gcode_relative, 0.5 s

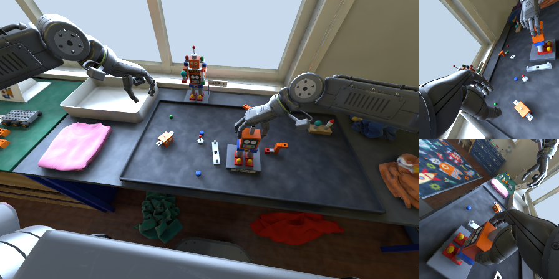R 466 -75 159, 0 1 -100, -3 100 1, 56, tips 12 4 104, 21 73 105, 5 73 105, -9 36 47, -18 35 43. L 496 268 258, 0 0 -100, -78 62 -1, 36, tips 13 -15 105, 20 -63 106, 5 -64 105, -8 -34 56, -18 -33 50. Base. Camera 127 12 553, 61 8 -79, 14 -99 0

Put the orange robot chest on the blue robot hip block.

T1 G91 G1 X0.9 Y-5.9 Z30.6 A0.0 B0.1 C-1.5 S51.8
T1 M100 (thumb) 1.0 5.6 0.0
T1 M100 (index) -1.0 -5.4 0.0
T1 M100 (middle) 0.3 -4.4 0.0
T1 M100 (ring) 0.1 -2.5 8.4
T1 M100 (little) -0.4 -2.2 7.1
T2 G91 G1 X-7.3 Y-104.2 Z-87.0 A0.1 B0.1 C-17.7 S36.2
